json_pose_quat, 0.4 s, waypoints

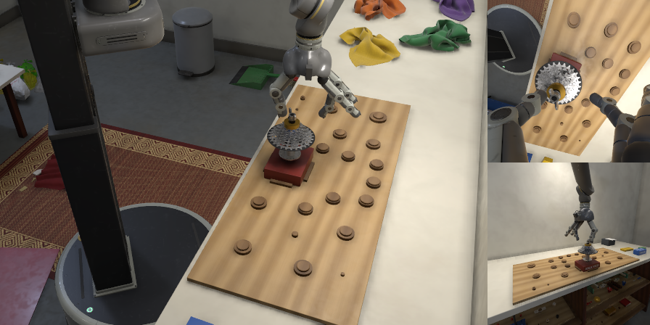R 462 -265 199, 0 0 -100, 95 -31 0, 77, tips 0 -52 176, 30 125 157, 0 49 178, -30 125 157. Base. Camera 22 -1267 924, 21 74 -64, 96 -28 -1
{"arm": {"position": [0.462, -0.265, 0.199], "rotation": [0.000, 0.810, 0.587, -0.001], "gripper": 0.077, "thumb": [0.000, -0.052, 0.176], "index": [0.030, 0.125, 0.157], "middle": [0.000, 0.049, 0.178], "ring": [-0.030, 0.125, 0.157]}, "base": [0.000, 0.000, 0.000]}

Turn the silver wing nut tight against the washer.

{"arm": {"position": [0.458, -0.265, 0.197], "gripper": 0.065, "thumb": [0.000, -0.045, 0.171], "middle": [0.000, 0.041, 0.171]}, "base": [0.000, 0.000, -0.001]}
